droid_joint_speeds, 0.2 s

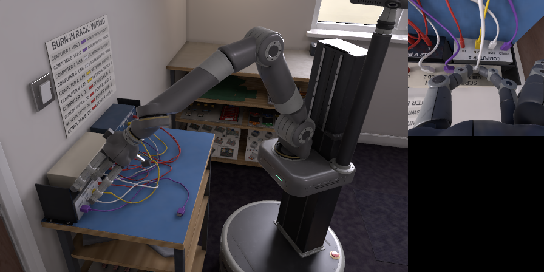R joints -5 25 1 95 -52 33 -32, 791 -26 110, 62 -27 -73, 45 89 5, 8, tips 0 -18 175, 30 124 158, 0 14 177, -30 123 158. Torso joints 534. Base. Camera 810 856 756, -34 -78 -52, -92 38 3

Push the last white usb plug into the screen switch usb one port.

[0.00, 0.00, 0.00, 0.00, 0.00, 0.00, 0.00, 1.00, 0.000, -0.179, 0.106, 0.000, -0.012, 0.019, 0.000, 0.247, 0.174, 0.000, -0.007, 0.012, 0.000, -0.001, 0.000, 0.00]
